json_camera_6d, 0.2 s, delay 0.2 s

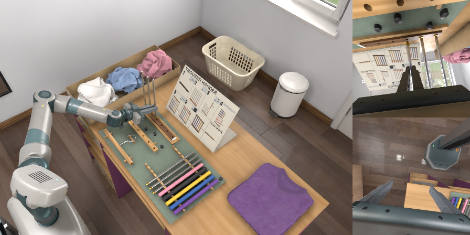R 119 589 976, 0 63 78, -62 -61 49, 128. L -120 -55 1713, 74 -23 64, -62 -61 49, 9. Base. Camera 1442, 0 -63 -78
{"right": {"position": [0.119, 0.589, 0.976], "rotation": [-0.786, 0.480, -0.390, -0.618, -0.613, 0.492], "gripper": 0.128}, "left": {"position": [-0.120, -0.055, 1.713], "rotation": [-0.271, 0.758, 0.593, -0.620, -0.609, 0.495], "gripper": 0.009}, "base": [0.000, 0.000, 0.000]}

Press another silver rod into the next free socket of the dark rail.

{"right": {"position": [0.119, 0.589, 0.976], "rotation": [-0.786, 0.480, -0.390, -0.618, -0.612, 0.492], "gripper": 0.128}, "left": {"position": [-0.118, -0.048, 1.721], "rotation": [-0.270, 0.758, 0.593, -0.620, -0.608, 0.495], "gripper": 0.000}, "base": [0.000, 0.000, 0.000]}
